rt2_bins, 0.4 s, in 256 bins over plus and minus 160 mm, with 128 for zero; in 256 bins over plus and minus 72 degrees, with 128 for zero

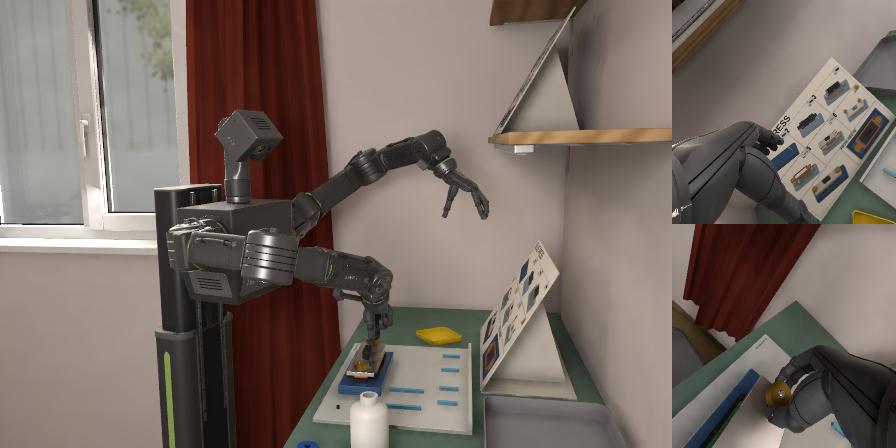R 404 31 69, -1 0 -100, -27 96 0, 24, tips 13 20 104, 20 57 105, 5 57 105, -8 34 54, -18 33 49. L 559 270 344, 0 0 -100, -100 0 0, 81, tips 13 10 103, 18 -89 104, 3 -90 105, -11 -90 102, -24 -88 86. Base. Camera 939 -1207 527, -45 88 -13, 89 45 -2

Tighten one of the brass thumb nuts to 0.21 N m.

0 126 128 127 127 128 72 231 129 134 125 127 123 127 127 124 126 128 128 127 128 128 127 127 128 128 128 128 128 0 128 128 128 128 128 128 128 128 128 128 128 128 128 128 128 128 128 128
